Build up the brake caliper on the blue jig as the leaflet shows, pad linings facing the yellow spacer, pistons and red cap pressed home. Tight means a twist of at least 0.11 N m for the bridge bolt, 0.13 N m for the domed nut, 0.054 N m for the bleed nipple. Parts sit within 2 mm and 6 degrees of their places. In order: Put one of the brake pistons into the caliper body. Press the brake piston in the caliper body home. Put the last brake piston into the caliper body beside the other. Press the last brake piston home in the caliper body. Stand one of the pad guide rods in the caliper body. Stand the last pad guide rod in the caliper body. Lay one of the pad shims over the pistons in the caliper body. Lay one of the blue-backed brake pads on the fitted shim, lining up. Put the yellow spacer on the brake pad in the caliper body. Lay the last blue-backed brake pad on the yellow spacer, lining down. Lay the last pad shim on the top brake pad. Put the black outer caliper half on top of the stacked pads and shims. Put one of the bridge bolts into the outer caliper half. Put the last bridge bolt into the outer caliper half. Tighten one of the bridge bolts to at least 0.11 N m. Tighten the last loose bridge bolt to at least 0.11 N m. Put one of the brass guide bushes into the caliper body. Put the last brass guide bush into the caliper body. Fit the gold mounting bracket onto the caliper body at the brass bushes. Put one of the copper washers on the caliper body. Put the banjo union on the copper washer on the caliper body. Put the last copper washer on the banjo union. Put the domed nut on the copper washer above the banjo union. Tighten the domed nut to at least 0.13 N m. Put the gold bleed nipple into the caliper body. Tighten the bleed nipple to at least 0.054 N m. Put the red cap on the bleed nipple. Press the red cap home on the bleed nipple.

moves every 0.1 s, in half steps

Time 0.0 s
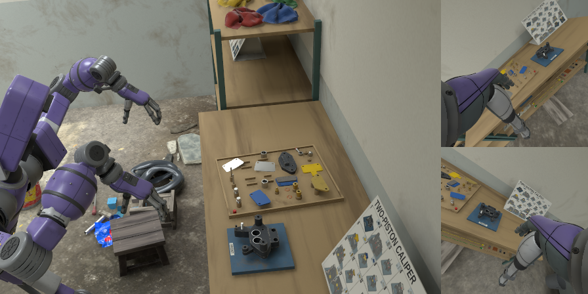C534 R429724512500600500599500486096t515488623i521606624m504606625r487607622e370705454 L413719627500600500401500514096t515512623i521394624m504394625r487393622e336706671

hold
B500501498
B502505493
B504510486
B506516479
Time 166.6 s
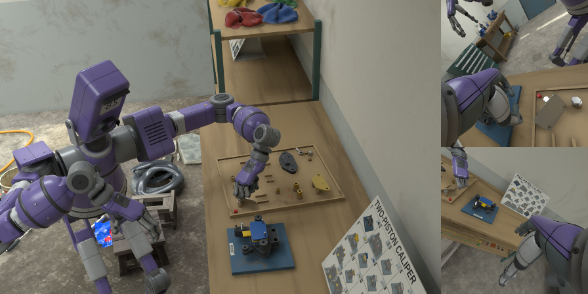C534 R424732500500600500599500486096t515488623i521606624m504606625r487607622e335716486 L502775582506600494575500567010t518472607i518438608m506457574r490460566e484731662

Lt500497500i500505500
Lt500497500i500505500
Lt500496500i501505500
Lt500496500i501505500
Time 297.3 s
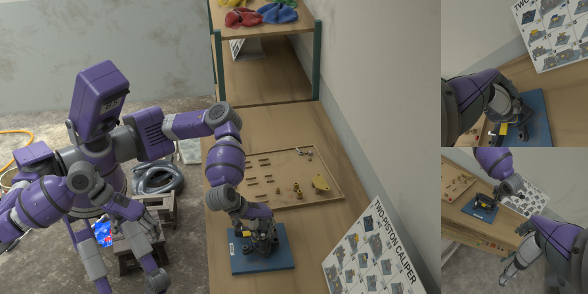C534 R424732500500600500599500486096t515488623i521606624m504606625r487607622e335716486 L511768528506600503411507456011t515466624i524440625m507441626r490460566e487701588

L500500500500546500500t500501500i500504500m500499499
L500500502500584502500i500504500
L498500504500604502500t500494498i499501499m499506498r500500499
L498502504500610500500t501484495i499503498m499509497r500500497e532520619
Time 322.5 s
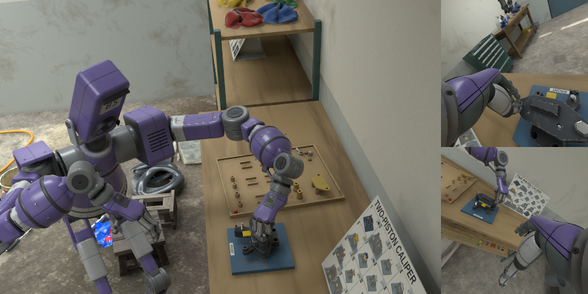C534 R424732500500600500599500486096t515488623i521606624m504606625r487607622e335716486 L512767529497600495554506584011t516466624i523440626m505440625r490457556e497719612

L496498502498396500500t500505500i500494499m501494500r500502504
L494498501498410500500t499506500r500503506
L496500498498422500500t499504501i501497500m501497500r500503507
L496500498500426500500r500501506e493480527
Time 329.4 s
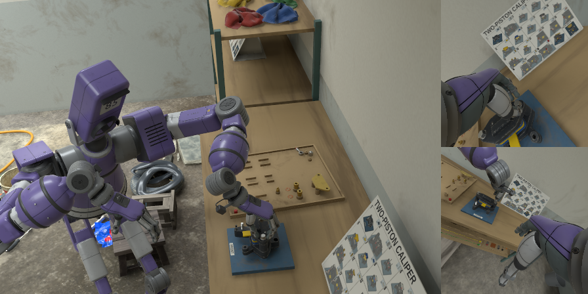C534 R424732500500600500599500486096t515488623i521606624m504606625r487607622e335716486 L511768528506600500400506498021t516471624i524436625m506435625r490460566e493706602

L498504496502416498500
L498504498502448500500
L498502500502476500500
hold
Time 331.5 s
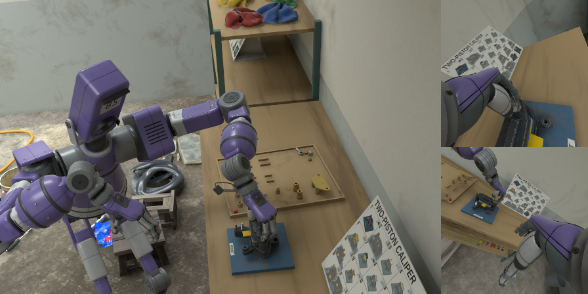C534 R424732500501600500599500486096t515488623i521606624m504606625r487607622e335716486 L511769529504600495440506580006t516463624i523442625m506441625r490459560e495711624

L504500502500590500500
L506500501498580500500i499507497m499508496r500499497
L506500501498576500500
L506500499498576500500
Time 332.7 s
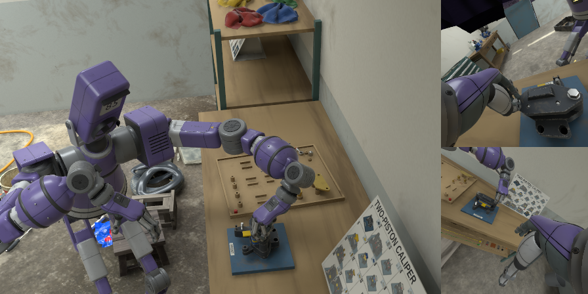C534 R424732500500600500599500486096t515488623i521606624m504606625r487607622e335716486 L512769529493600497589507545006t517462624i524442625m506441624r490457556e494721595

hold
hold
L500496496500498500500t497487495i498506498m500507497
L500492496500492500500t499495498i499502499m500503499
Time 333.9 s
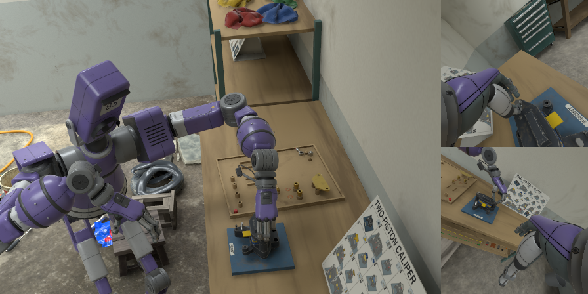C534 R424732500500600500599500486096t515488623i521606624m504606625r487607622e335716486 L512767529500600493496507600016t516468624i524436625m506437624r490457556e496714627

L496500498500426500500t499503500i500500501m500499500r500503506
L498500498500424500500r500502507e496478500
L500500498500422500500t499502500i500499500m500499501r500501506e500490486
L500500498500412500500r500500504e504500465
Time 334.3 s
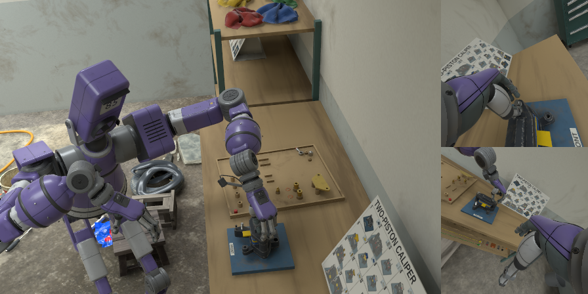C534 R424732500501600500599500486096t515488623i521606624m504606625r487607622e334716486 L511768529503600495445506583020t515471624i524436625m506436625r490459564e495710628

L500500498500398500500r500500503
L500498496500386500500r500500502e498476410
L501500494500382498500
L501504494502382500500
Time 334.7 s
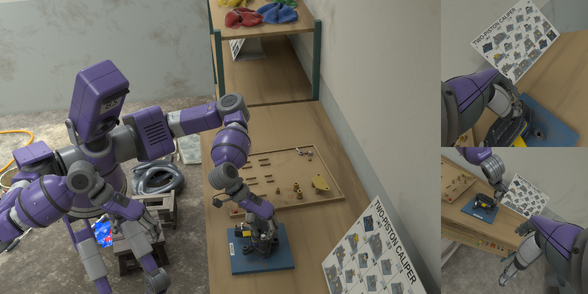C534 R424732500500600500599500486096t515488623i521606624m504606625r487607622e334716486 L511768528506600498402506520021t515471624i524436625m506436625r490459566e494706612

L500506496502378500500
L498504498502398500500
L498504498502430500500
L500502500502464500500
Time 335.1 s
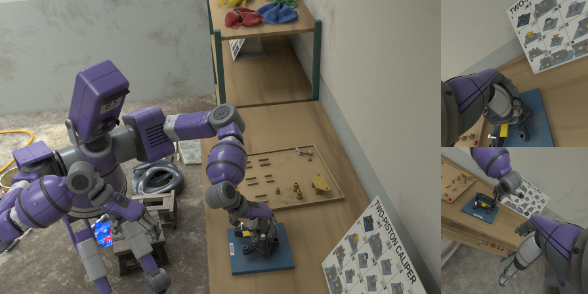C534 R424732500500600500599500486096t515488623i521606624m504606625r487607622e334716486 L511768528506600502409506459021t515471624i524436625m506436625r490459566e489705591

L500502500502486500500
hold
hold
Lt500499500m501501500
L500502500500502500500t500495500i500504500m501505500
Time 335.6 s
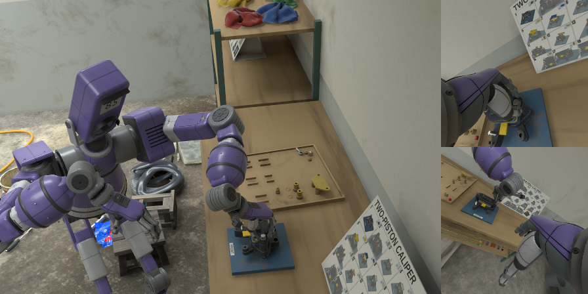C534 R424732500500600500599500486096t515488623i521606624m504606625r487607622e334716486 L511769528506600503410507456021t515471624i524436625m506436625r490459566e488705589

L500502500500500500500m500505500
Li500504500m500506500e502506504
Lt500496500i500504500m500505500
L500500502500508500500t500496500i500504500m500501499
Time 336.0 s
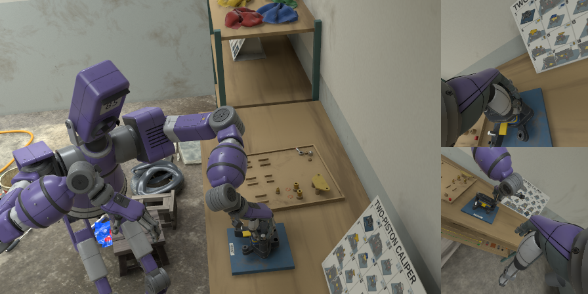C534 R424732500500600500599500486096t515488623i521606624m504606625r487607622e334716486 L511769528506600503410507456011t515466624i524440625m507441626r490459566e489706589

L500498502500544500500t500501500i500502500m500502499
L498500502500582500500t500494498i499502499m499505498r500500499
L498500504500604500500t501487495i498505498m499508497r500500497
L498500504498610500500t502480493i498507497m499510496e525516614
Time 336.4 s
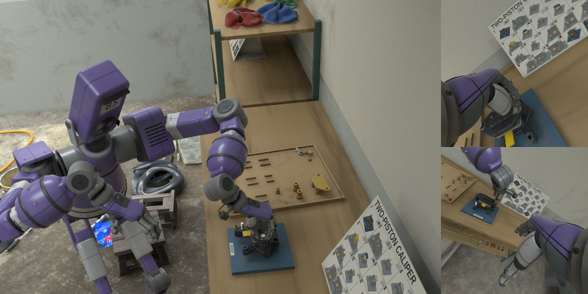C534 R424732500501600500599500486096t515488623i521606624m504606625r487607622e334716486 L511769528507600500400507503007t516464624i524442625m506443625r490459565e493704602

L500500502500610502500t501483494i498508497r500500497
L502500502500608502500t500484494i498509497r500500497
L502500502498600500500t499484494
L500500502498592500500r500500497
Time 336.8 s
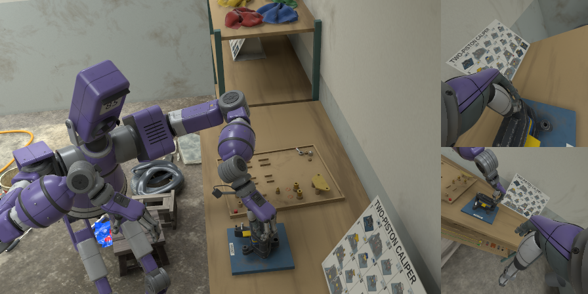C534 R424732500501600500599500486096t515488623i521606624m504606625r487607622e334716486 L511769529505600496430506571005t517463623i523442625m505444625r490459561e495710623

L502500502500586500500r500500497
L502500500500582500500
L502500500500580500500t498484494r500499497
L502500500500576500500e507526487
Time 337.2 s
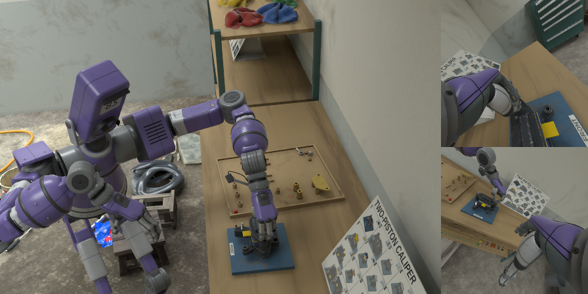C534 R424732500501600500599500486096t515488623i521606624m504606625r487607622e334716486 L511769529501600494482506598005t517463624i523442625m505444625r490459558e495713629

L502500500500578500500
L502500500498580500500r500499499e510532461
L502500498498590500500
L502500498500600500500
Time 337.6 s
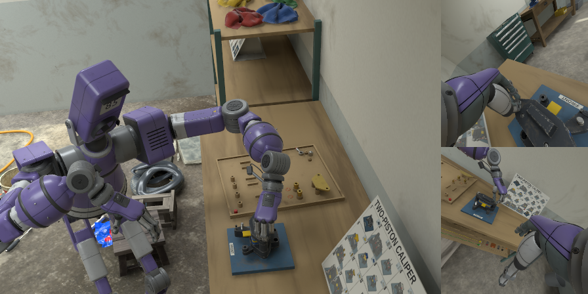C534 R424732500501600500599499486096t515488623i521606624m504606625r487607622e334716486 L512769529497600494537507593004t517463624i523442625m505444625r490458556e497719621

L502498496500608500500t497485494r500499499
L502500496500606500500
L500498496500578500500
L500498498502540500500
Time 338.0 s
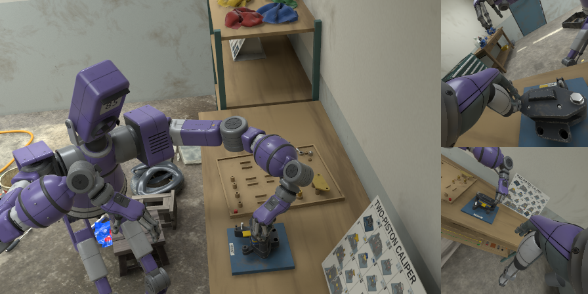C534 R424732500500600500599500486096t515488623i521606624m504606625r487607622e334716486 L512769529493600496587508548004t517463624i523442625m505445625r490457555e494721596

Lt496485494
hold
Lm500506497
L498496498t498493498i500504499m500503499
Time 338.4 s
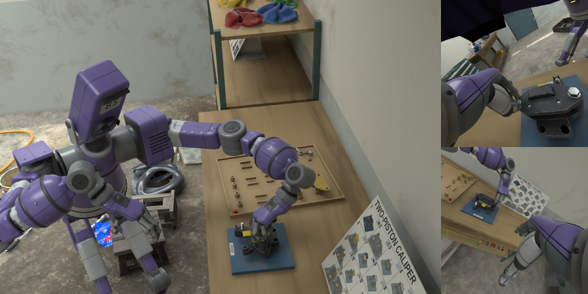C534 R424732500500600500599500486096t515488623i521606624m504606625r487607622e334716486 L512769529493600496589508544004t516463623i523442625m505445625r490457555e493721594

L498494498t501500500i500499500m500501500
L498492500502476500500t500501500m500499500
L498492500502438500500t500501500i499498500m500498500
L498494504502410500500t500501500i499498500m500497500
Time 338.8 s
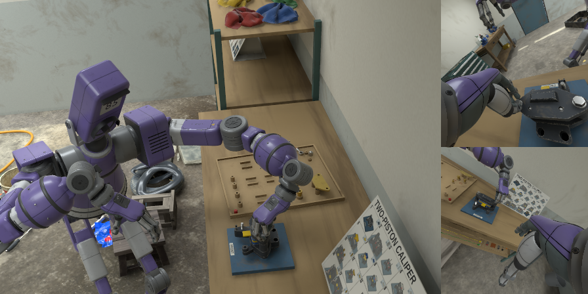C534 R424732499500600500599500486096t515488623i521606624m504606625r487607622e334716486 L512768528494600496579507561009t517466624i523439626m505444625r490457555e496720602

L496496504500398500500t500502500i500497500m500496500
L496498502500394500500t499505500i500495500m500493500r500502504
L494500501500404500500i501497500m501494500r500501505
L496500500498416500500r500501505
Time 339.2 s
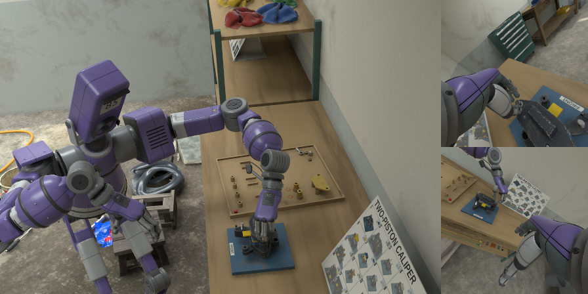C534 R424732500500600500599500486096t515488623i521606624m504606625r487607622e334716486 L512767529498600494520506598018t516469624i523435626m505437625r490458558e496716624

L496500500498422498500t499502500m501498500r500501506
L496500500500424500500r500501505e494482519
L496500500500424500500r500501505
L500500500500422500500
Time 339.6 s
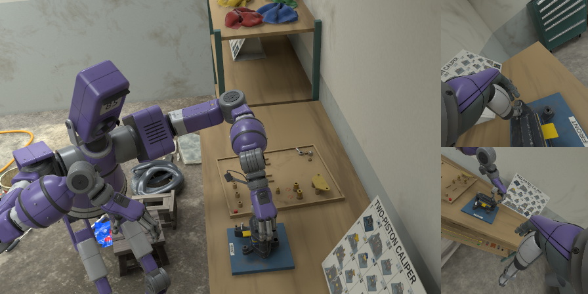C534 R424732500500600500599500486096t515488623i521606624m504606625r487607622e334716486 L511768529502600494467506594021t515471624i524435626m506435625r490459565e495712629

L500498496500414500500e502490468
L500500496500400500500
L500502496500390500500
L502500496500384498500e489468391
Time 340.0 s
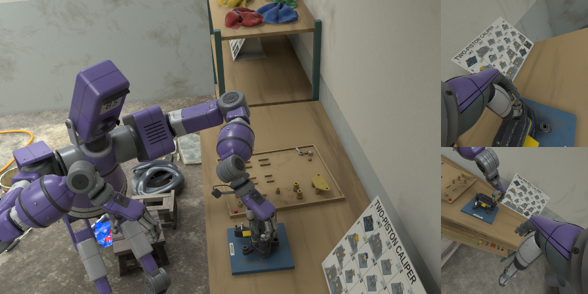C534 R424732500500600500599500486096t515488623i521606624m504606625r487607622e334716486 L511768529505600496415506553021t515471624i524435626m506435625r490459566e495708618

L502502496502380498500
L500506496502380500500
L498506496502396500500e473502392
L498504498502424500500
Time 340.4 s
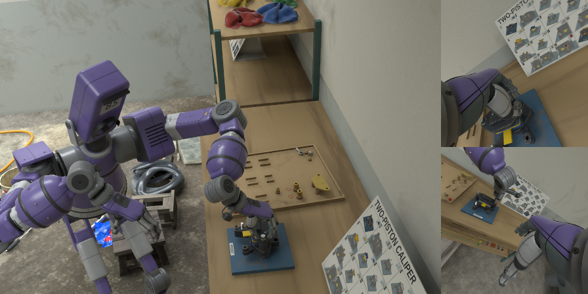C534 R424732500500600500599500486096t515488623i521606624m504606625r487607622e335716486 L511768528507600501404507474021t515471624i524435626m506435625r490459566e490705594

L498504500502458500500
L498502500500482500500
hold
hold
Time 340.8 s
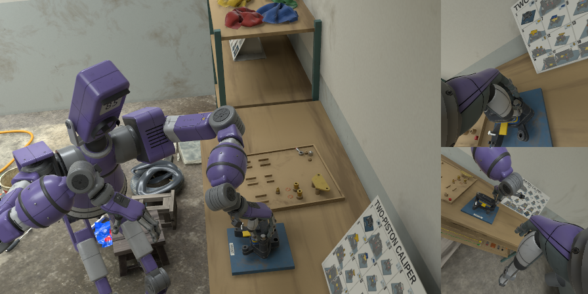C534 R424732500500600500599500486096t515488623i521606624m504606625r487607622e335716486 L511769528506600503410507456021t515471624i524435626m506435625r490459566e489706589

hold
Lt500495500i500506500m500505500
L502502500502502500500
L502500500502500500500i500506500m500505500
L500500498t500496500i500506500m500505500
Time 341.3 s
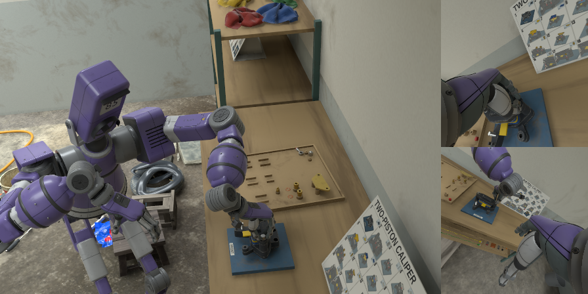C534 R424732500500600500599500486096t515488623i521606624m504606625r487607622e334716486 L511769528506600504410507456011t515466624i524441626m506440625r490459566e489706589

Lt500496500i500506500m500505500
Li500506500m500500499
Lt500497499i499503499m500503498
Lt501488496i498507497m499508496r500500498
Lt502484494i497509496m499511496r500500497
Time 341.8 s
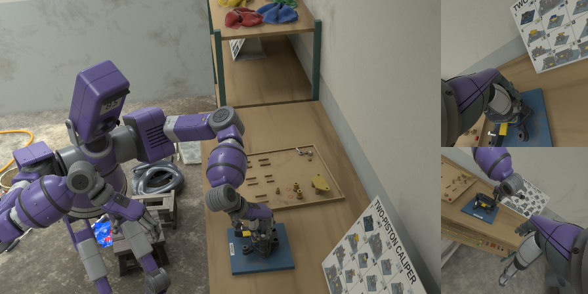C534 R424732500500600500599500486096t515488623i521606624m504606625r487607622e334716486 L511769528506600504410507456007t515464624i524444626m506440625r490459566e489706588

L500500500500506500500
L500500502500528502500r500500497
L498500502500552502500r500500497
L498500502500564500500i498509496
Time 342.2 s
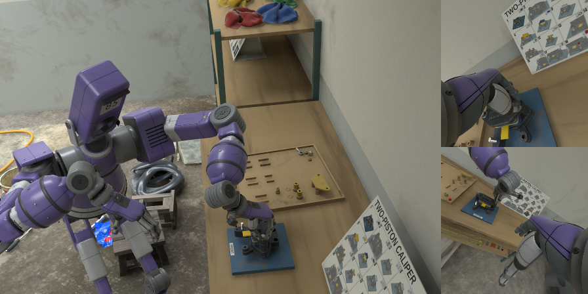C534 R424732500500600500599500486096t515488623i521606624m504606625r487607622e334716486 L511769528506600503404507474005t516463624i524445626m506442625r490459562e490705594

L500500502500566500500t500484494i498510496r500500497
L500500502500566500500t500481493i498511496m500510496
L500500502498568500500t499484494i498510496m500509496r500499497e519518578
L500500504498570502500t499485494i498509496r500499497
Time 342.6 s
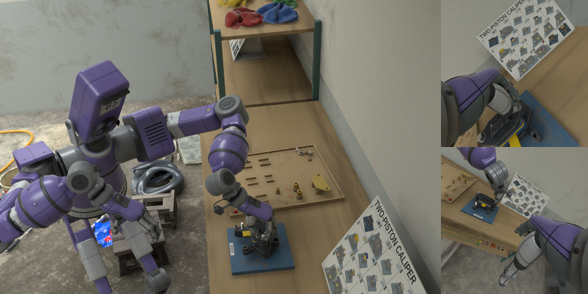C534 R424732500501600500599500486096t515488623i521606624m504606625r487607622e334716486 L511769528507600499403507522005t516463624i524445626m506442626r490459559e494706608

L500500504500568502500
L500500502500566500500t500482493i498510496r500499498
L502500502500566500500t500480492i498511496m500511495
L502500504498568502500t500478491i497512495m500512494r500499499
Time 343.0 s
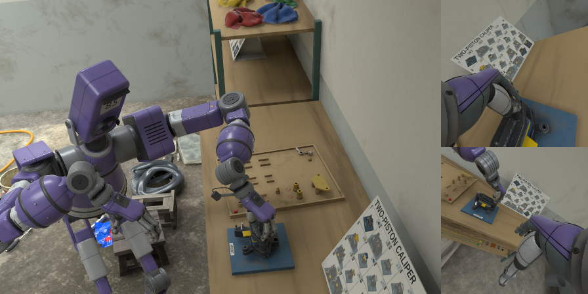C534 R424732500501600500599500486096t515488623i521606624m504606625r487607622e334716486 L511769529505600496424506565005t516463624i524446625m506442625r490458556e495709621

L502500502498568502500t499485494i498508497m500509496
L502500502500568502500t499483494i497508497m499510496
L502500502500568500500t500480492i497510496m499511495e500516520
L502500502500568500500t500478491i497511496m499512495
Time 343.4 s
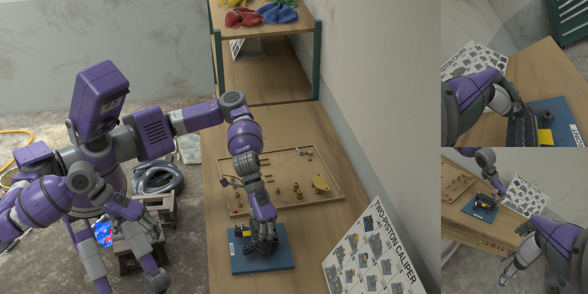C534 R424732500501600500599500486096t515488623i521606624m504606625r487607622e334716486 L511769529502600494463506593005t516464624i524446625m506442625r490457555e495713628

L504500502500564500500m500512494
L504500500500542500500i497511495
hold
hold
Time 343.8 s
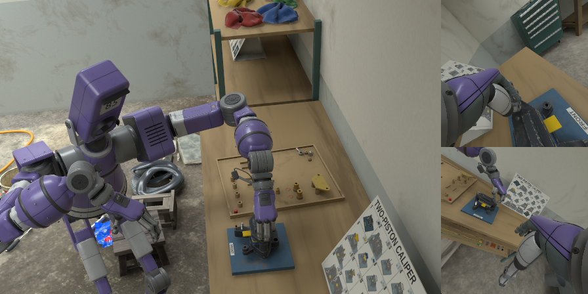C534 R424732500501600500599500486096t515488623i521606624m504606625r487607622e334716486 L511769529501600493493507600005t516464624i524446625m507443625r490457555e496715628

hold
L502496500t499488496i499506498m499506498
L502494500500494500500t500499500i501500500m500501500
L502492500500470500500t500501500i500499500m500499500
L500492500502442500500t500501500i500498500m500498500e496484504
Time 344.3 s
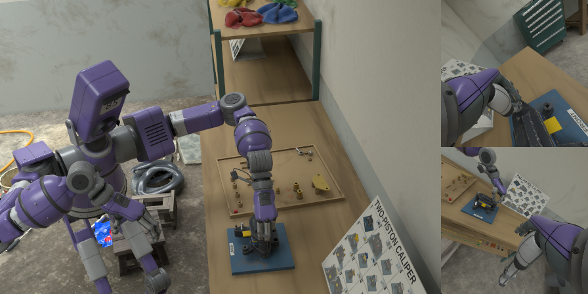C534 R424732500500600500599500486096t515488623i521606624m504606625r487607622e334716486 L512768529501600493485507599008t517465625i525444626m506441626r490457555e495714629

L498494500502424500500t500502499i499498499m500498499e497480492
L498498500502416500500t500502500i499498500m500497500e501490474
L498500498500408500500t499506500i500491500m500495500r500501504
L500504496500408498500t499504500i500491500r500503506
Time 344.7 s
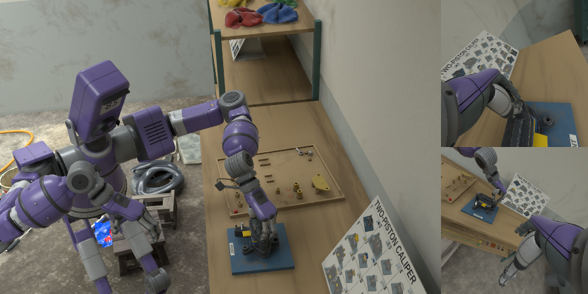C534 R424732500500600500599500486096t515488623i521606624m504606625r487607622e334716486 L511767529504600496433506574014t516468624i524440626m506438626r490458556e495711624

L500506496500416498500t499503500r500503507
L500508498500434498500i500498500r500501506
L500506500500464500500i500501500r500500505
hold
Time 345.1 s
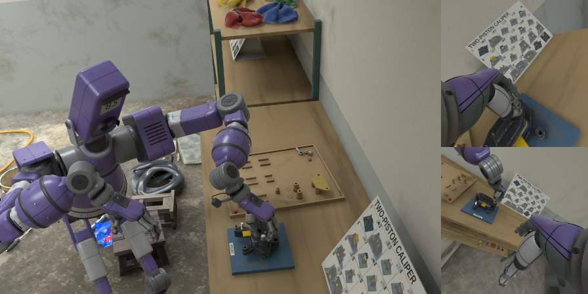C534 R424732499500600500599500486096t515488623i521606624m504606625r487607622e334716486 L511769528506600498407507537021t515471624i524434625m506435626r490460564e495707613

hold
hold
L498500498t500496500i500504500m500506499
hold
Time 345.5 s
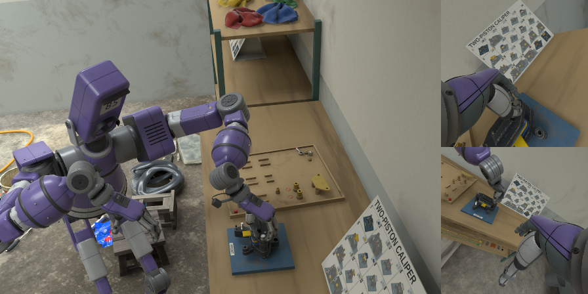C534 R424732500500600500599500486096t515488623i521606624m504606625r487607622e334716486 L511769528506600498407507537017t515469624i524437625m506438625r490460566e494706613

L498500500t500496500i500505500
Lt500496500i500505500m500502500
Li500505500m500499500
Lt499496500i500505500m500499500
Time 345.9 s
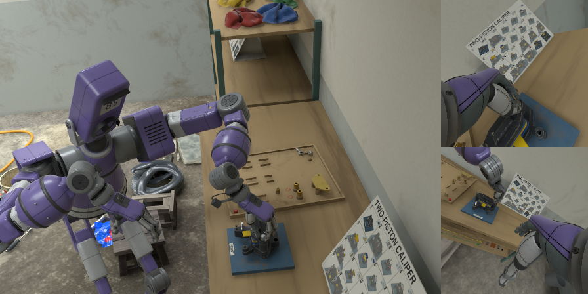C534 R424732500500600500599500486096t515488623i521606624m504606625r487607622e334716486 L511769528506600498407507537010t516465624i524442626m506439626r490460566e494706613

Lt499496500i500505500
L500500500500498500500t499500500i500501500m500501500
L500500500500500500500t501493497i499504498m500505498r500500499
L500502500500506500500t502485494i498507496m499508496r500500497
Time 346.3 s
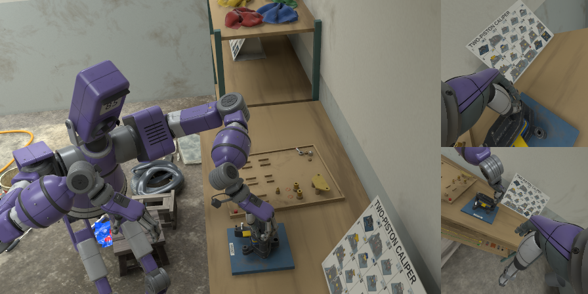C534 R424732500500600500599500486096t515488623i521606624m504606625r487607622e334716486 L511769528506600498407506537007t515464624i524444625m506440625r490460565e494706612

L500502502500528500500t503479492i497510496m499510496
L500500502500552500500t502485495i498507497m499507497r500500497
L502498504500566500500t501485494i498508497m500507497r500500497e505524564
L502500504498568500500t501483493i498510496m500508496
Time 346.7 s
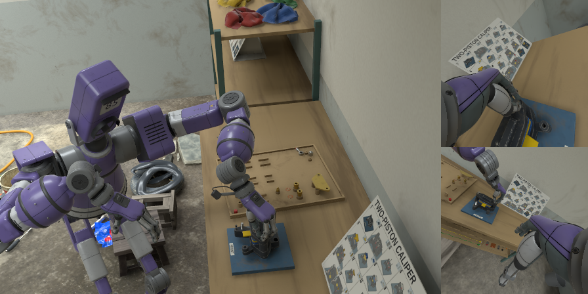C534 R424732500501600500599500486096t515488623i521606624m504606625r487607622e334716486 L511769529505600496426506567005t517462623i523443625m506441625r490460561e495709621

L502500502498568500500t500481492i498512495m500509496r500500497
L502500502500570500500t499480492i498513495r500499497
L504500502500570500500
L506498499500568500500t497482492i498509496m500509496r500499498
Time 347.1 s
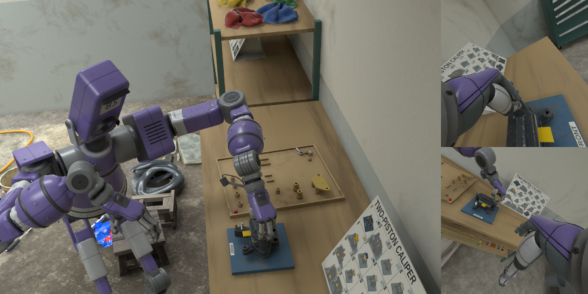C534 R424732500501600500599500486096t515488623i521606624m504606625r487607622e334716486 L511769529502600494467506594001t519460623i524447624m505441624r490459558e495712628

L506498499498568500500e504520500
L506498499498568500500t495482492i497508497r500499498
L506498499498570500500
L504498498498570500500
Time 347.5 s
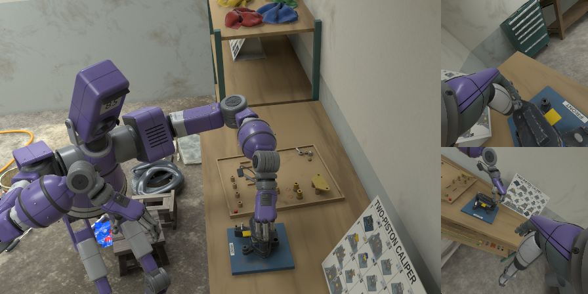C534 R424732500501600500599500486096t515488623i521606624m504606625r487607622e334716486 L511769529499600494514506599001t522459623i523445625m505443624r490458556e496716627

L504498496498570502500t491483492i498511495r500499499
L504498496500570502500
L502498496500572500500t488483492m501506497
L500498496500566500500
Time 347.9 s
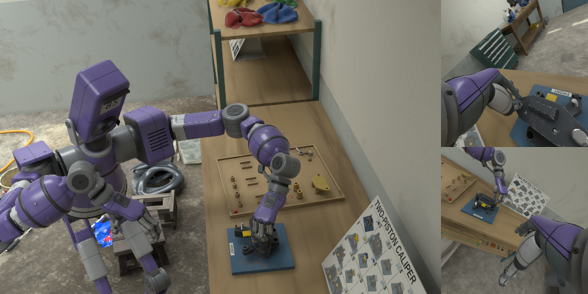C534 R424732500500600500599500486096t515488623i521606624m504606625r487607622e334716486 L512769529496600495558507581001t521460623i525443625m505445623r490457556e497718615

L498498496500544500500
Lt488483492i496514494m501503498
hold
hold
L496496496t493491497i498508498m501501500
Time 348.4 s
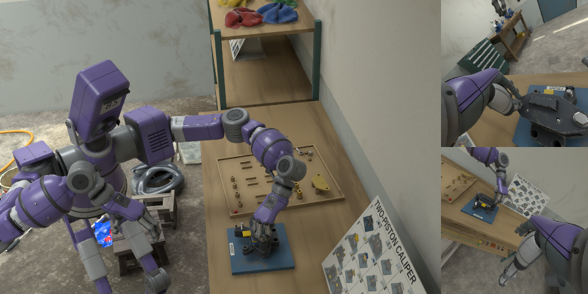C534 R424732500500600500599500486096t515488623i521606624m504606625r487607622e334716486 L512769529496600495568507573001t521460623i525442625m505446623r490457555e497719609

L496492496500494500500t501500500i500501500m500501500
L496490498500456500500t500501500i500499500m500499500
L494490501500416500500t500501500i500498500m500498500
L494490503498402500500t499500499i500497499m500496500
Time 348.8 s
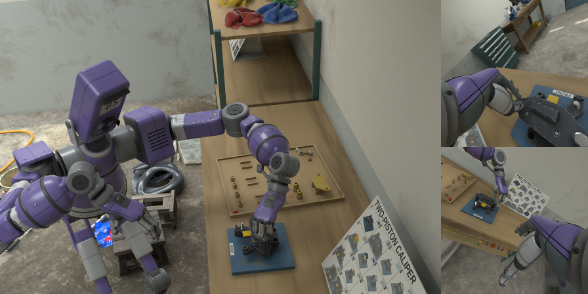C534 R424732500500600500599500486096t515488623i521606624m504606625r487607622e334716486 L512768529498600495543506590005t522463624i525441626m505445623r490457555e497717618

L494496501498414500500t499501499i500497500m500496500
L498502498500420500500t497506500i499495500m500493501r500501504
L498504498500422500500t495507501m501494501r500501505e493476523
L496506500500422500500t495506501m501495501r500501506
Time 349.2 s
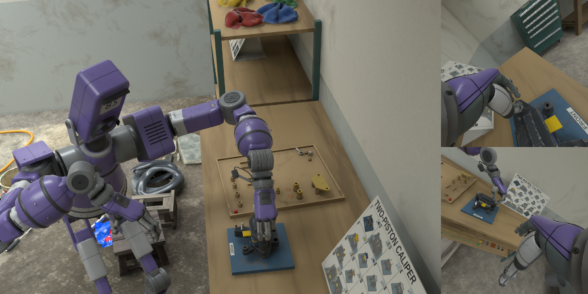C534 R424732500500600500599500486096t515488623i521606624m504606625r487607622e334716486 L511768529501600494486506599015t520467623i525436626m505438624r490458558e495712628

L498506500498426500500t496504501i499499500m501497501r500501506
L500502498498450500500r500501505
Lr500501504
L502502500500496500500
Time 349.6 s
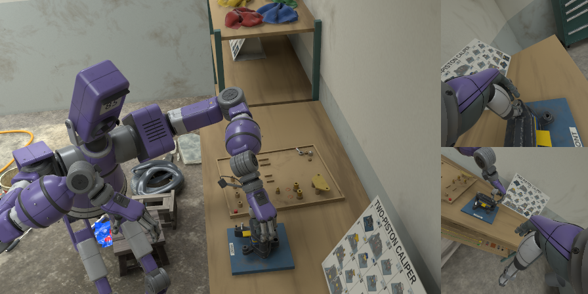C534 R424732500500600500599500486096t515488623i521606624m504606625r487607622e334716486 L511768529503600494453507588021t516471624i524435626m506436625r490459565e495709627

L502500500t499500500
Lt499498500i500503500m500502500
L502500500t499495500i500506500m500505500
Lt500495500
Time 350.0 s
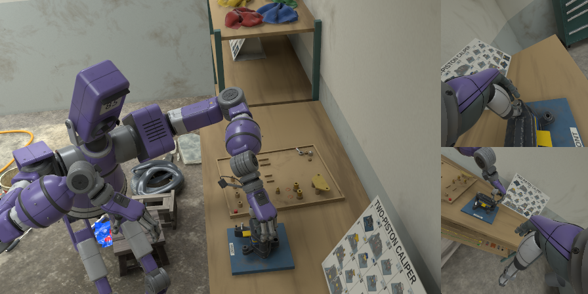C534 R424732500500600500599500486096t515488623i521606624m504606625r487607622e334716486 L511768529503600494453507588017t515469624i524438626m506437625r490460566e495709627

L502502500t500496500i500506500m500505500
L502502500500498500500t500496500i500506500m500505500
Lt500501500i500506500m500505500
L500500500500502500500t500499500i500502500m500501500
